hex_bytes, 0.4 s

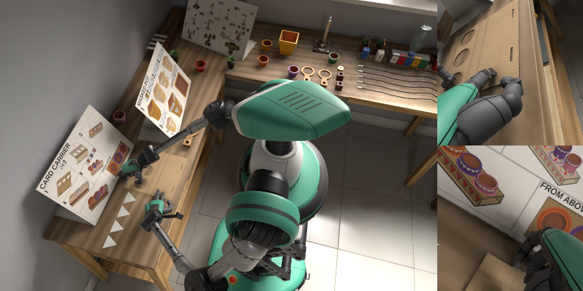R -400 1396 740, -6 98 -19, -97 -1 22, 22, tips 19 21 107, 17 71 108, 6 45 63, -10 43 56, -22 42 51. L -249 1406 580, -1 100 -2, 13 -2 -99, 50, tips 52 -87 76, 28 -144 96, 7 -159 96, -10 -38 59, -21 -38 55. Base. Camera 2153, 0 83 56, 100 0 0

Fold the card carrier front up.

7F57FC7FD80F7E97E6EDC8008008008008008008008008008008008008008008007FD81585D8008008009EE8008008007CC80B8077A086D865800800800800800800800800800
